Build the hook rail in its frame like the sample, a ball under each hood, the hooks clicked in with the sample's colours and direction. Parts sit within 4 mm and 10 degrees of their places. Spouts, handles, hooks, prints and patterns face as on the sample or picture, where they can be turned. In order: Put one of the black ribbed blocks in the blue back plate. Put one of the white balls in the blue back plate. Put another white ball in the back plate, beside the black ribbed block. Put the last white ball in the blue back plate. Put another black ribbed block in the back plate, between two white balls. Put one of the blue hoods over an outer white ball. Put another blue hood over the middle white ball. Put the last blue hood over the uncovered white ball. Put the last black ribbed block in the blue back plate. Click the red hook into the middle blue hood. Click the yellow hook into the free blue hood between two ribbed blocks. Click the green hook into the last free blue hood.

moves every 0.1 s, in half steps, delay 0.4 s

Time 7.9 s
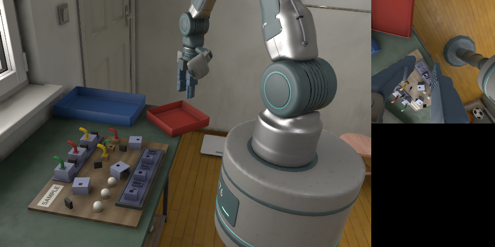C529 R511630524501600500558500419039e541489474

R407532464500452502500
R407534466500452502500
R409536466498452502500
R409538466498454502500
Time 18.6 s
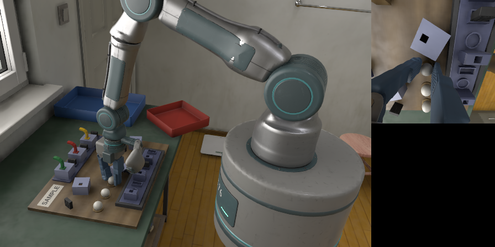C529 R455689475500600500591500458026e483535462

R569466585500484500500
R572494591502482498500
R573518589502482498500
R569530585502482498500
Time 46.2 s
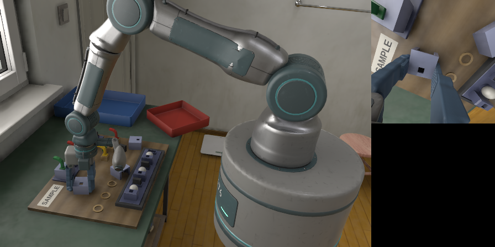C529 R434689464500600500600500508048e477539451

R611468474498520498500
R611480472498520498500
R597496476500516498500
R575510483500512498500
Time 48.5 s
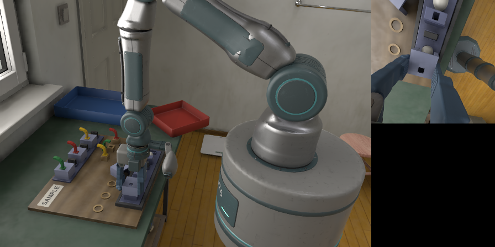C529 R476681454500600500599500483048e485523451

R504526498
hold
hold
R502512498500500498500
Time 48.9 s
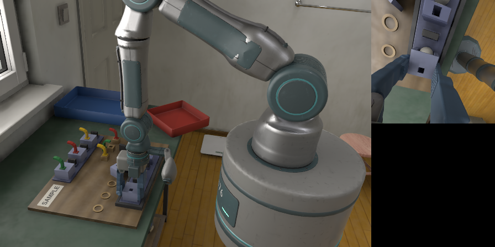C529 R476687454500600500599499483048e482528452

R502500500500500500510
R502498500500500500508
hold
hold
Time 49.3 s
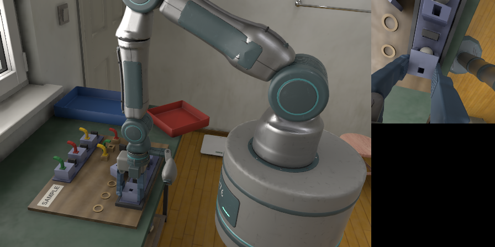C529 R476687454500600500599500483048e482528452

R502496498
R504494498
R504488498
R504474498
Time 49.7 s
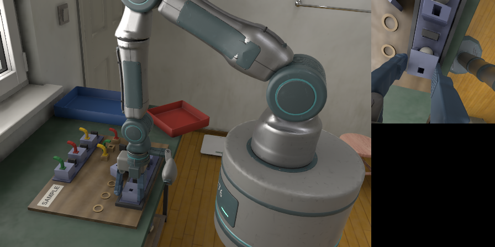C529 R476687454500600500599500483056e483528452

R504458500
R500430504502508500500
R494410508500520500505
R483414519500540500500
R473434531500560500500
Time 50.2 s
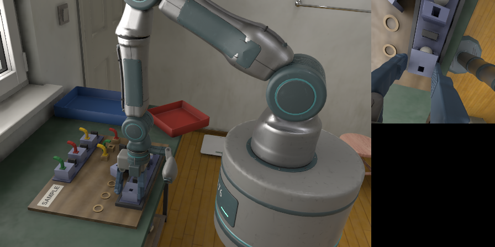C529 R476685454500600500599500483056e484525452

R466460539500576500500
R464480541500582500500
R464496543500582500500
R464506543500582500500
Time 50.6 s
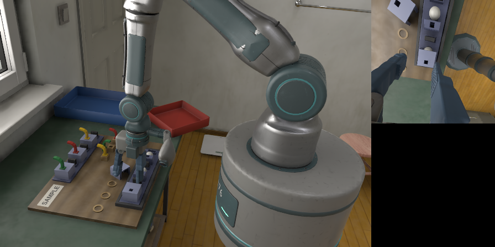C529 R474669456500600500595500468061e492511450

R464516543500582500500
R464520543502582500500
R464526541502582502500
R464528541502580502500
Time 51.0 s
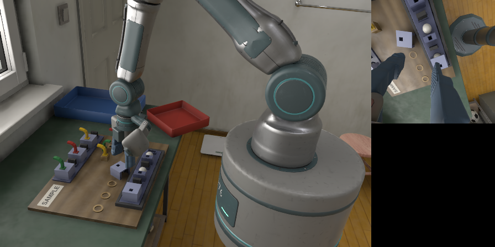C529 R466663465500600500562500421061e495509453

R466534541502580502500
R466536539502576500500
R473538533502566500500
R479534525502552502500
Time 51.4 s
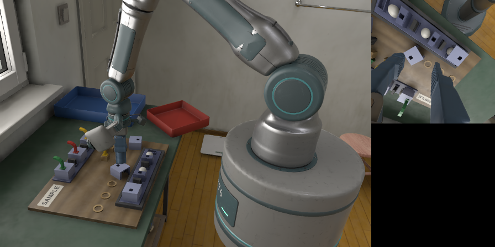C529 R458668475501600500506500400061e492516459

R487524516502532502500
R494512508500516502500
R498504502500506502500
R502502498
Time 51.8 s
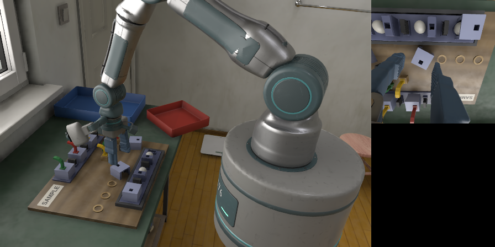C529 R451676483501600500453500412061e488526464

R502500498
hold
hold
hold
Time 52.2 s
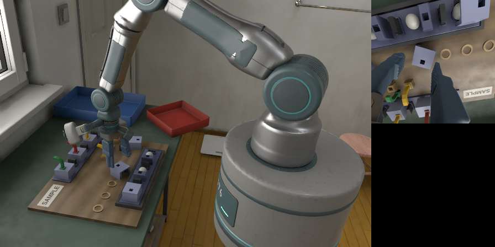C529 R449680486500600499439500421061e487530466

hold
R504516500
R506534500
R506542500
R504536502502500500478
R504520500
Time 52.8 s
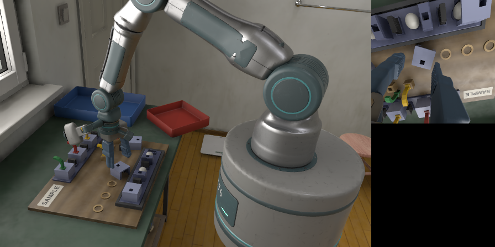C529 R449681485500600500439500421061e487531466

hold
hold
R502494498
R502478500
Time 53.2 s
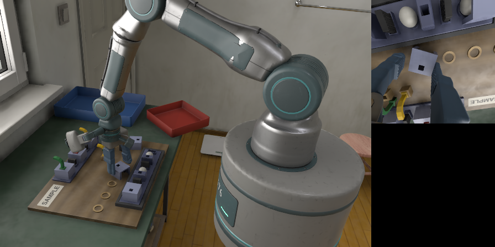C529 R450689486500600500439500421059e485537467

R504458498500498500500
R512432496500482500500
R520418495500462500500
R532426491498440500500
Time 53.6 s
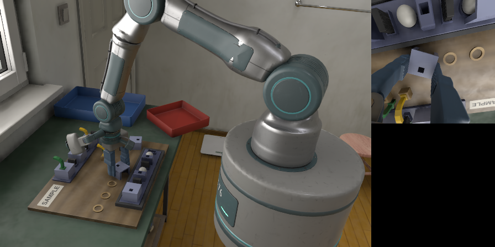C529 R450689486500600500439500421048e484538467

R542448490498424500500
R547470488500416498500
R547482488500412498500
R549492486500412498500
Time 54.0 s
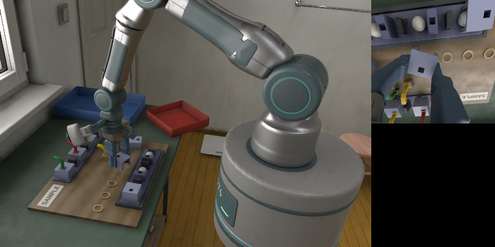C529 R452677486500600501450500413048e489527465

R549496488498412500500
R549502488498410500500
R549506488500410500500
R549512486500412498500
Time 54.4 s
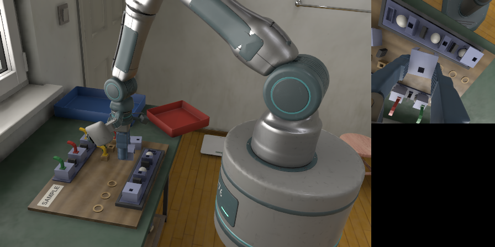C529 R461670483500600500508500400048e494518464

R547514488500414498500
R540518490500424500500
R534520491500438500500
R524516493500460500500
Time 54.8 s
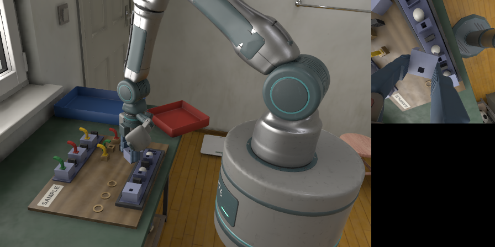C529 R470671481499600500568500426048e496516466

R512510496500480500500
R506506498
R504502498502498500500
hold
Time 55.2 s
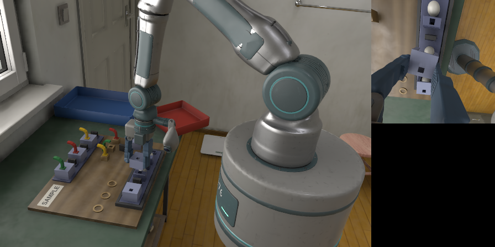C529 R479675479500600500596500473048e496517468

R502498498500498500500
hold
hold
hold
